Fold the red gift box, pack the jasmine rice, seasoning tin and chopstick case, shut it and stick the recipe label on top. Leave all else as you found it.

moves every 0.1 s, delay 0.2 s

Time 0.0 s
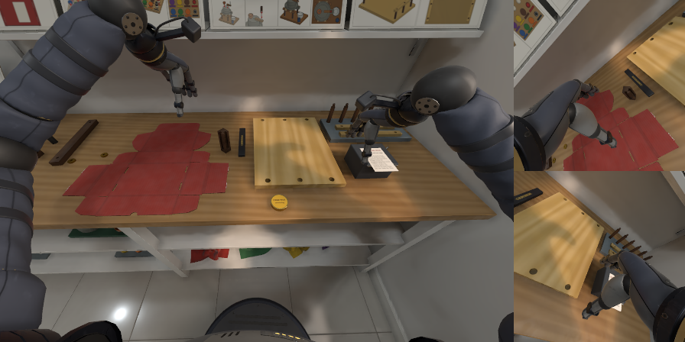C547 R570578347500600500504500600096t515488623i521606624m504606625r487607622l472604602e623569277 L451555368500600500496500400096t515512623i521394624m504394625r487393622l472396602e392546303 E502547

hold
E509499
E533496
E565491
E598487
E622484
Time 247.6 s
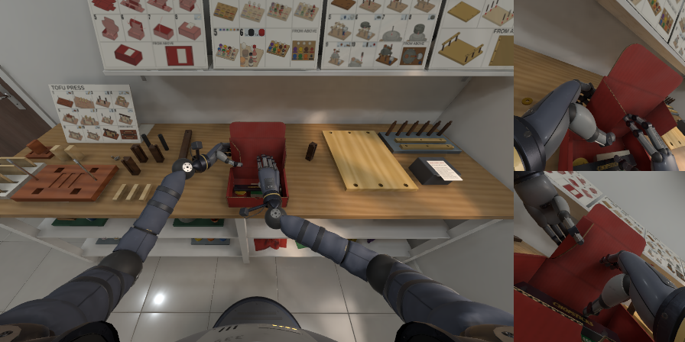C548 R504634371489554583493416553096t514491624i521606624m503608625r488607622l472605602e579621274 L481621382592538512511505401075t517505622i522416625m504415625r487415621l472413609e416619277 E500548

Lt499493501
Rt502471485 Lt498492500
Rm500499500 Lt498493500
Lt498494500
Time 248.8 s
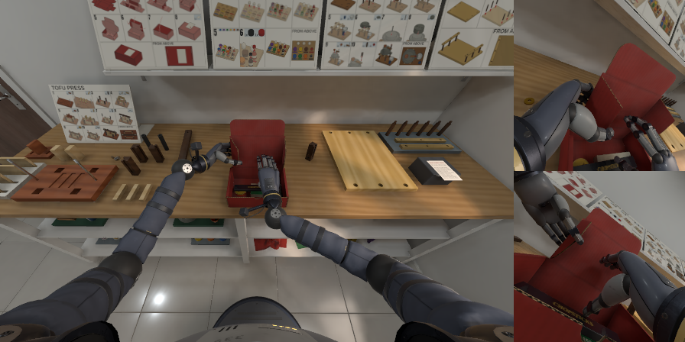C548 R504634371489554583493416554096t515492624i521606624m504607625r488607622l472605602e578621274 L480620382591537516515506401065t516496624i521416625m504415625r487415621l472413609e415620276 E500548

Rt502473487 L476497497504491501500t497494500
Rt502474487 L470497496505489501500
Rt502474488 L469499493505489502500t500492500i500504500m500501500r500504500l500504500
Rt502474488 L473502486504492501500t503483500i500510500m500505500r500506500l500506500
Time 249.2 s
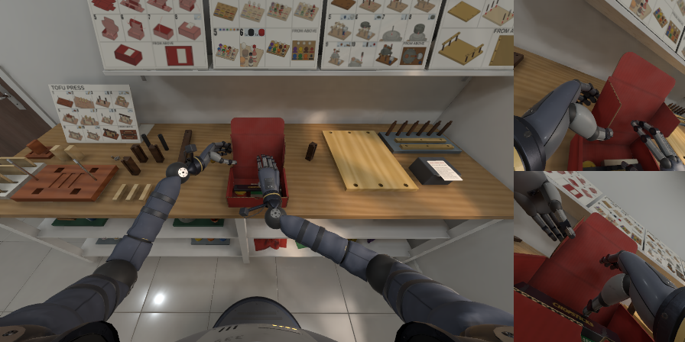C548 R504634371489554583493416554096t515492624i521606624m504607625r488607622l472605602e578621274 L471619381588538528526511404065t513495624i521415625m504415625r487415621l472413609e412622269 E500548

Rt502475488 L480502483502496501500t503500500i500499500m500500501r500501500l500503500
L489502490t502503500m500499500r500496500l500496500
Lt501507500
L500502502r500498500
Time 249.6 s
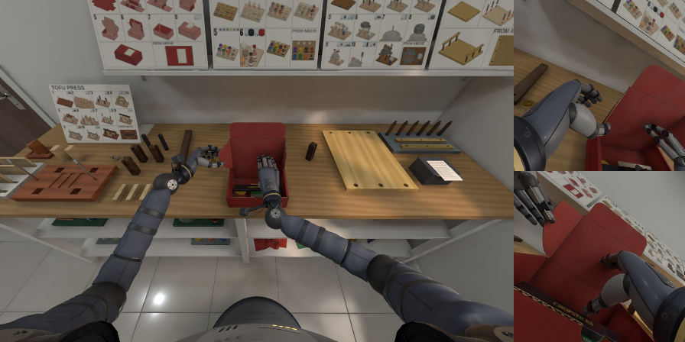C548 R504634371489554583493416554096t515492624i521606624m504606625r488607622l472605602e579621274 L461618375584538538535516408054t515487625i521419625m504417626r487419621l472418609e409624259 E500548

Rt502475489 Lt500501500
Rt503476489
hold
hold
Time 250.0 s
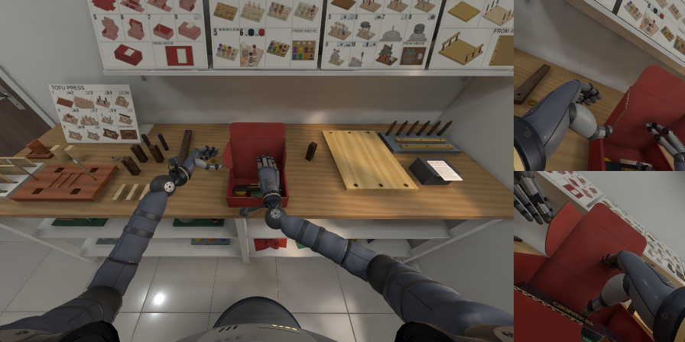C548 R504634371489554583493416554096t515492624i521606624m504606625r488607622l472605602e579621274 L460619375584538538535516408060t515491625i521416625m504416625r487415621l472413609e409624259 E500548

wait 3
Rt504476489
hold
Rt504477490
Rm500500501
hold
Rt504478490
Rt504478491 L504505508
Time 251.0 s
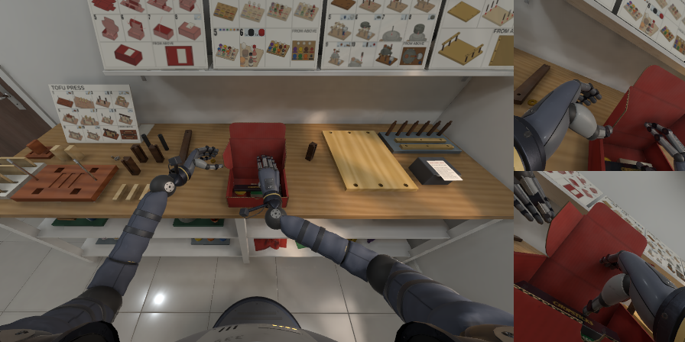C548 R504634371489554583493416554096t515493624i521606624m504606626r488607622l472605602e579621274 L460619375584538538535516408060t515491625i521416625m504416625r487415621l472413609e409624259 E500548

L509509515
Rt504479491m499500500 L516510513
Rt505479491m500500499 L521507506500499500500
L524504505
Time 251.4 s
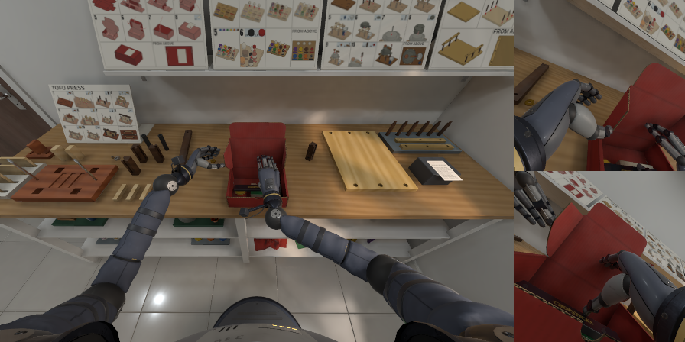C548 R504634371489554583493416554096t515493625i521606624m504606626r488607622l472605602e579621274 L463621378584538538534516407062t515492624i521416625m504416625r487415621l472413609e412625262 E500548

L523502507t500497500
Rt504479491 L516502507
Rt504480492 Lt500497500
Lt501497500
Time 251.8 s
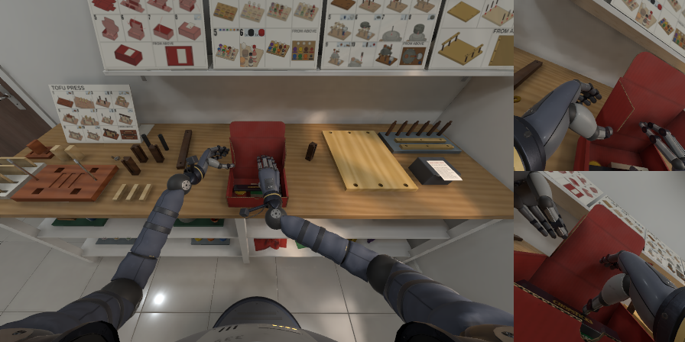C548 R504634371489555583493416554096t516494625i521606624m504606625r488607622l472605602e579621274 L473622380584538539535517408062t514492624i521416625m504416625r487415621l472413609e420627264 E500548

Rt504481492
Rt504482493
Lt501497500
L500502503
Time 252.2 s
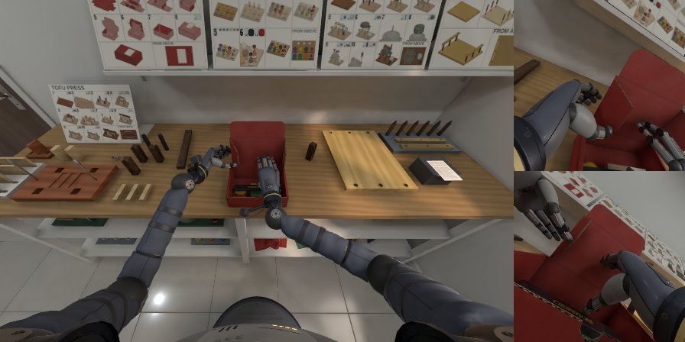C548 R504634370489555583493416554096t516494625i521606624m504606625r488607622l472605602e579621274 L473622380584538539535516408061t515491624i521416625m504416625r487415621l472413609e421627264 E500548

hold
L499502504
hold
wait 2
L500502502t500496499
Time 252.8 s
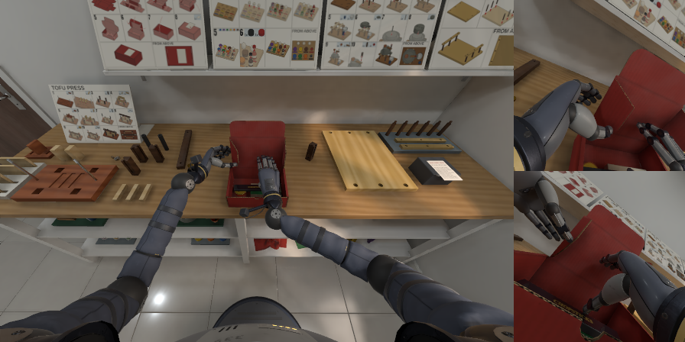C548 R504634370489555583493416554096t516495625i521606624m504606625r488607622l472605602e579621274 L473622380584538539535516408061t515491624i521416625m504416625r487415621l472413609e420627264 E500548

hold
Lt500496500
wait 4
Lt499497500
hold
Li500501500m500501500r500501500l500501500
L502502504499501499500t500499500i500510500m500509500r500509500l500510500
L505501505499502499500i500512500m500512500r500512500l500512500
L508501506499503500500i500512500m500512500r500512500l500512500
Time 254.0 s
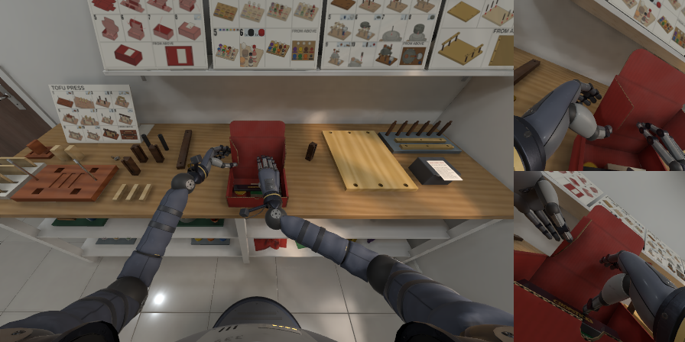C548 R504634370489555583493416554096t516495625i521606624m504606625r488607622l472605602e579621274 L474622380584538539535516408059t515490624i521416625m504417625r487416621l472415609e420627265 E500548

L509500506498503500500i500512500m500512500r500512500l500512500
L508501505498503499500t501497500i501500500m500499500r500505500l500504500
L506501504498504499500t502483499i500504499m500501499r500504500l500503500
L503501503498504499500t503466493i500512496m501506497r500502500l500502500
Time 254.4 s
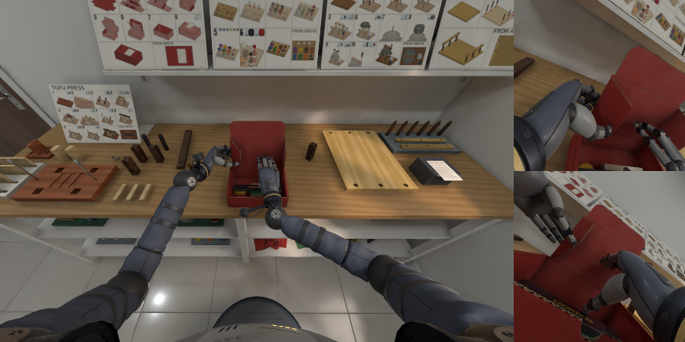C548 R504634370489555583493416554096t516495625i521606624m504606625r488607622l472605602e579621274 L477622381586538534531514406043t514490624i521433625m504432625r487432621l472431609e420625268 E500548

L502501503498504500500t504461489i499519495m501511497
L502501503498505500500t502476492i499513496m500507498
L503501503498505499500t501486495i499516495m500509499r500507500l501507500
Rt505481493 L504502502498505499500t500491497i500518493m500508499r500508500l501508500
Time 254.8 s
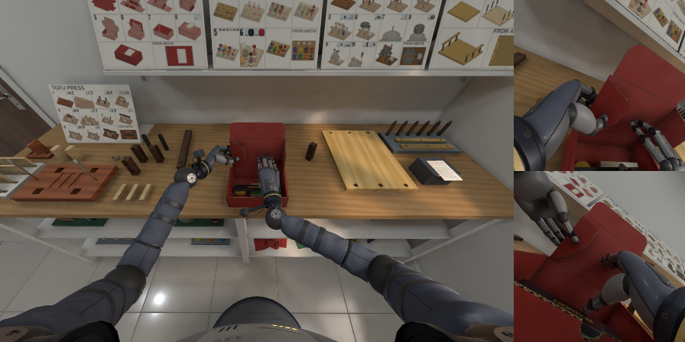C548 R504634370489555583493416554096t516495625i521606624m504606625r488607622l472605602e579621274 L479621382588538528525512404004t517459619i521441623m505439622r487435621l472433609e417623271 E500548

L505502502497505500500t501488496i500520493m500509499r500508500l500507500
L507502502497505500500t502484494i499520493m500509498r500506500l500505500
Rm500501501 L509502501498505500500t501489496i498513496m500507498r500505500l500504500
L511502501498505499500t499495499i497509497m500504499r501504499
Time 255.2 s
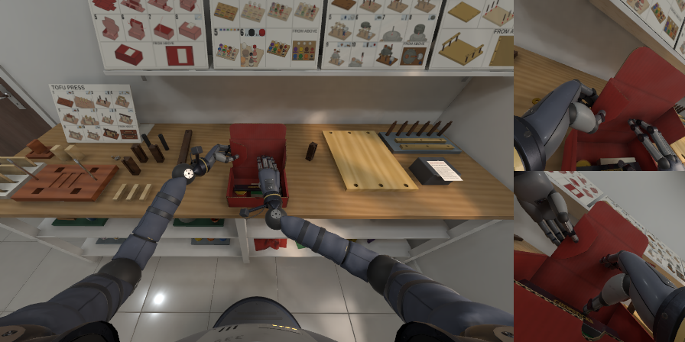C548 R504634370489554583493416554096t515495625i521606624m504606625r488607622l472605602e579621274 L479621382590538521519508402000t516459620i523444623m504444623r487443622l472442609e415620274 E500548

L512502501498506499500t499501501i498506498m500502499
R501512502m501502500 L513502500498505500500t499505502i499504499
Rt507481493 Lt500507502i500502499m501501499r500502499
Rt507480493 L507503499t500506502i500501500m501500500r500501500
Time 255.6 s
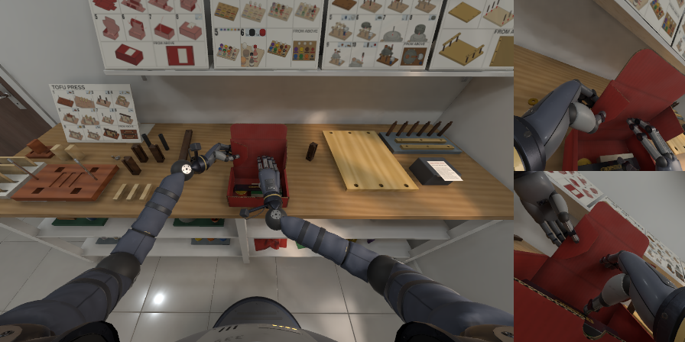C548 R504634370490554584493416553095t514495625i521606624m503605626r487607622l472605602e580622274 L480621382592538514512506401003t515462621i521444624m504444624r488444622l472445609e415619277 E500548

Rt507480493m501503500 Lt501504501m500499501r500499500
Lt501503501i500500501m500499501
Lm500499501
Rt506479492 Lt500502500i500500499
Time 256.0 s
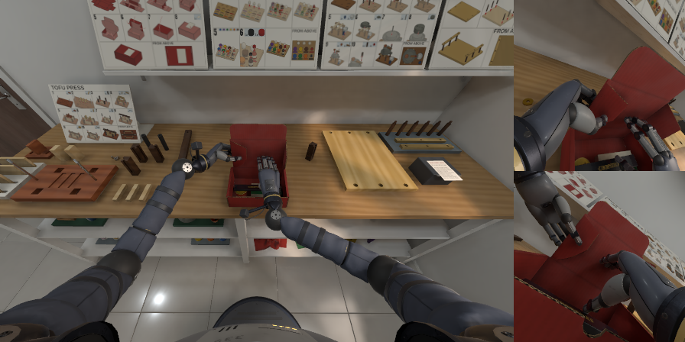C548 R504635370489554584493416553096t516495625i521606624m504606625r488607622l472605602e579622274 L481621382592538513511506401012t515469623i521443625m504443624r488443622l472443610e415619277 E500548

Li500500499l502501499
Rt505478492 Lt500501500
Rt504478491
Lt500501501l501501500
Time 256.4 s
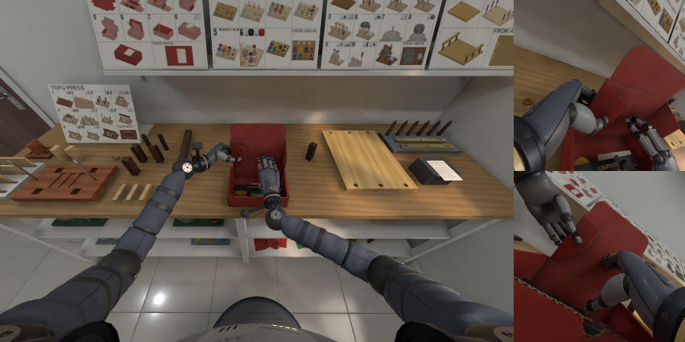C548 R504635370489554584493416553096t517495625i521606624m505606625r488607622l472605602e579621274 L481621382592538512511506401016t515472624i521441625m504442625r488443622l472443610e415619277 E500548

Rm499503500
Rt503478491 Li500501500l500501500
hold
Rt503479492
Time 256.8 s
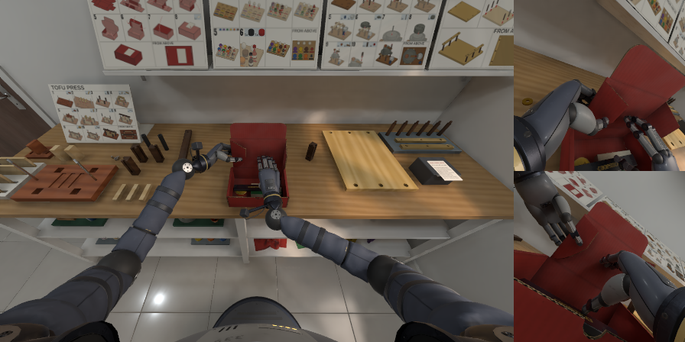C548 R504635370489554584493416553096t517494625i521606624m504606626r488607622l472605602e579622274 L481621382592538512511506401018t515473625i521441625m504441625r488442622l472442610e415619277 E500548

Rm500503499
Rt502480492 Ll501502499
R500511502m500503499 Lt501499500
Rt502479492
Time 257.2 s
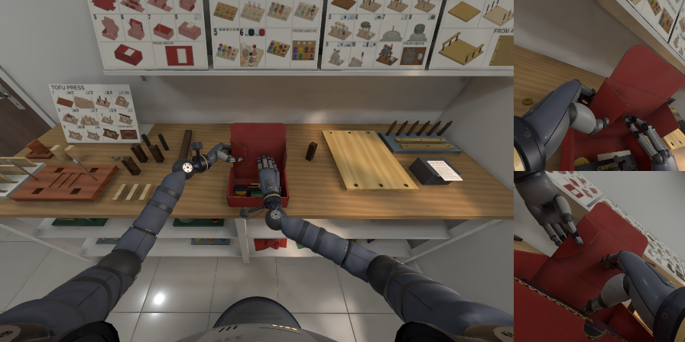C548 R504635370489554583493416554096t517494625i521606624m504606625r488607622l472605602e579622274 L481621382592538512511506401018t515474625i521440625m504441625r488442622l472442610e415619277 E500548

Ll501501500
hold
Rt502478491
hold
Rm501504500
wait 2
Rt501478491m501504500
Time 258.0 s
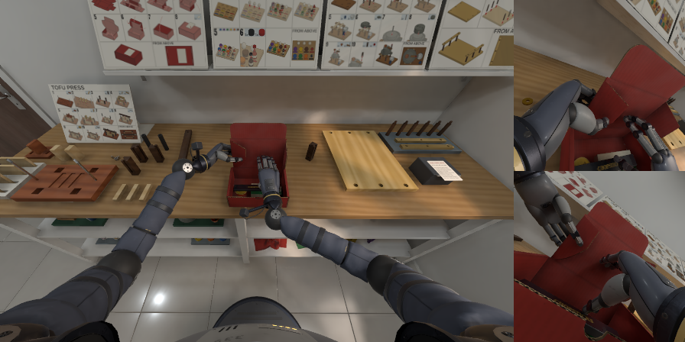C548 R504635370489554583493416554096t516494625i521606624m504606626r488607622l472605602e579622274 L481621382592538512511506401018t515473625i521440626m504441625r488442622l472442610e415619277 E500548

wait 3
L500501502500500500500
Rm501505499
hold
Rm501504499
L500501502
Rt501477491
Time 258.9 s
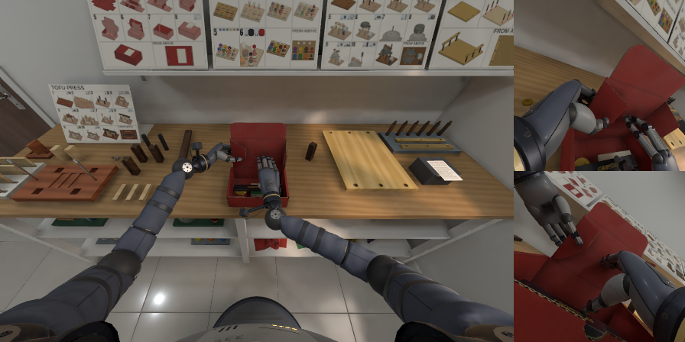C548 R504635370489554583493416554096t516494625i521606624m504607625r488607622l472605602e579622274 L481621382592538512511506401018t515474625i521440626m504441625r488442622l472442610e415619277 E500548

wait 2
Li500501500r500501500l500501500
Rt501476490 Lt501500500r500501500l500501500
Lt500501500i500499500m500499500r500499500l500499500
Rt500475490m500502500 Lt500503500i500497500m500497500r500497500l500498500
Lt500504500i500496500m500496500r500496500l500497500
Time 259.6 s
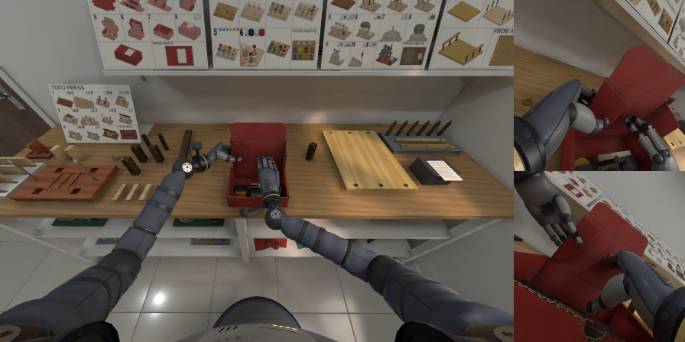C548 R504634370489554583493416554096t516493625i521606624m505607625r488607622l472605602e579622274 L481621382592538512511506401019t515474625i521440626m504441626r488442623l472442610e415619277 E500548

Lt500504500i500495500m500494500r500495500l501494500
Rt501475489 Lt501511500i500486500m500485500r500485499l501483500
Lt501520499i500480500m500480500r500479499l501480500
Rt501475489m500500499 Lt501520498m500483500r500484500l500484499
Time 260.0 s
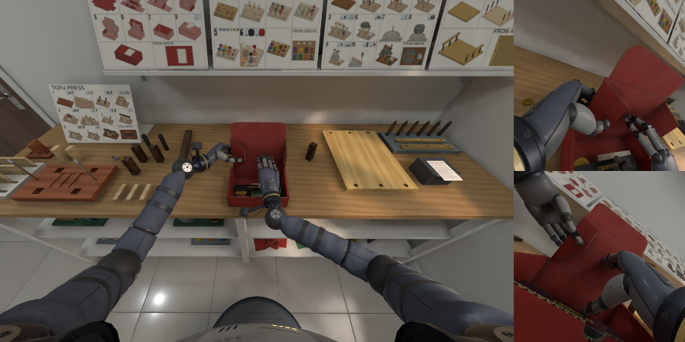C548 R504634371489554583493416554096t516492624i521606624m505608625r488607622l472605602e579621274 L481621382592538512511506401034t515481625i521432626m504432626r488434622l472433610e415619277 E500548

Rt501474489 Lt501515498r500489500l500490499
Rm499500500 Ll500493499
Rm499499501 Lt500502500
Lt501498500
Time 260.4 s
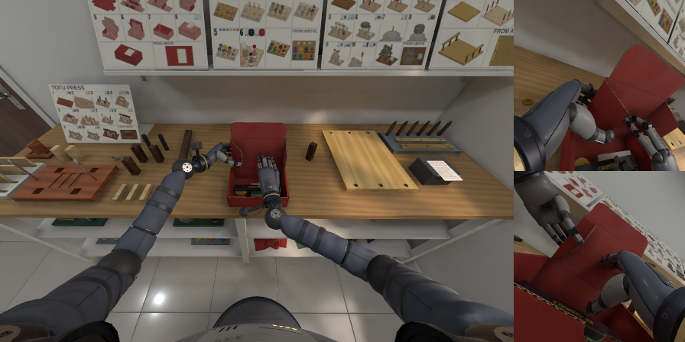C548 R504634371489554583493416554096t516492624i521606624m504608625r488607622l472605602e579621274 L481621382592538512511506401071t516502623i521416626m504416626r487416622l472415609e415619277 E500548

Lt500496501
Rm500499500 Lt500495501
Lt500494501
Rt500474488 Lt500494500
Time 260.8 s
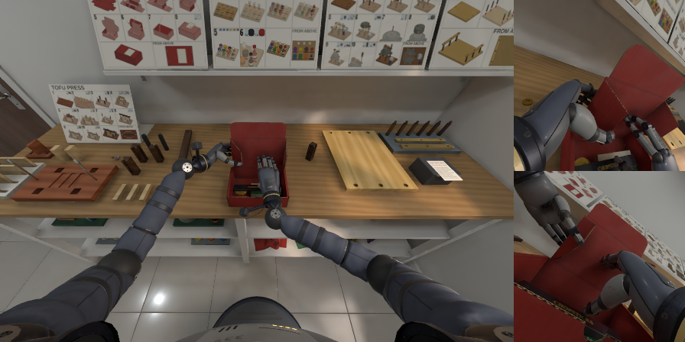C548 R504634371489554583493416554096t516492624i521606624m504607625r488607622l472605602e579621274 L481621382592538512511506401070t516500624i521416626m504415626r487415622l473413609e415619277 E500548

Lt499494500
Lt499494500
hold
Rt500473487 Lt500496500
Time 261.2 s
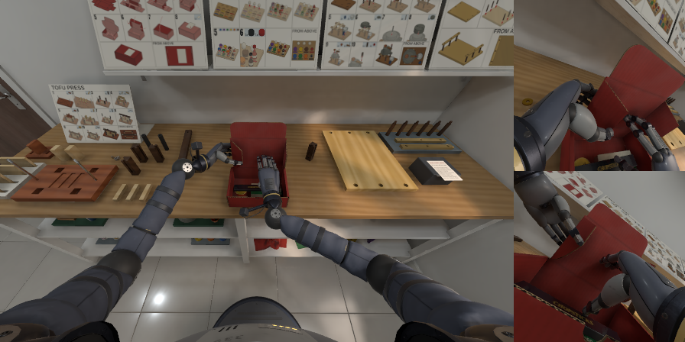C548 R504634371489554583493416554096t516492624i521606624m504606625r488607622l472605602e579621274 L481621382592538512511506401064t515495624i521416626m504415626r487415622l473413609e415619277 E500548

L497501503500498500500
Rt500472486 L494501504500496500500
L492500505501496500500
Rt500472486 L490499504502496500500t500498501
